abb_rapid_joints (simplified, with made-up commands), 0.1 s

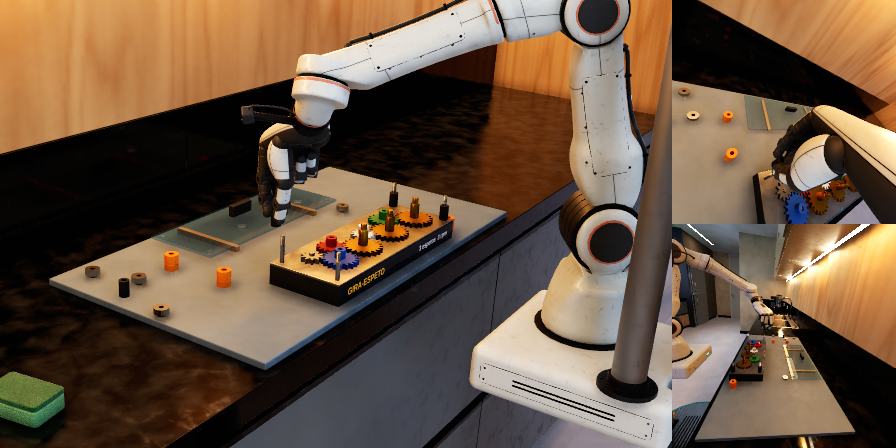R joints -34 5 109 -61 70 73, 567 195 155, 2 1 -100, 79 -62 1, 7, tips 22 53 176, 34 82 178, 8 80 177, -14 61 79, -31 60 72. Torso joints 526. Base. Camera -362 1471 736, 50 -79 -36, -83 -55 5
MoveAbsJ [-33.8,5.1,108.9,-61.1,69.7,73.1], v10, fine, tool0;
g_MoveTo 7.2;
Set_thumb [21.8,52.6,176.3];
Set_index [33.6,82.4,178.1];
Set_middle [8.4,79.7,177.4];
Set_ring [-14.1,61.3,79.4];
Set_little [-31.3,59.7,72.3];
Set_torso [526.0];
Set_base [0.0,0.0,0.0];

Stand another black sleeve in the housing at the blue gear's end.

MoveAbsJ [-34.3,4.4,109.0,-61.2,73.0,72.0], v150, fine, tool0;
g_MoveTo 0.0;
Set_thumb [22.8,62.3,173.4];
Set_index [33.1,77.0,176.1];
Set_middle [9.1,76.4,176.1];
Set_ring [-14.4,61.1,79.6];
Set_little [-30.3,58.9,72.5];
Set_base [0.0,-0.1,0.0];
